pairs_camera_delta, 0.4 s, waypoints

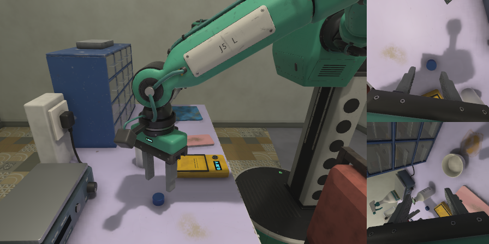R -69 -94 733, -52 83 -22, 44 48 76, 68. L -51 123 458, -1 91 41, -79 -26 55, 51. Camera 375, 3 -91 -41

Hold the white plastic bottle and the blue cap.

R: position x=+1 y=+37 z=-26 rotation rx=+10.5 ry=-30.2 rz=+17.8 | L: position x=+0 y=+0 z=+0 rotation rx=+0.0 ry=+0.0 rz=+0.2
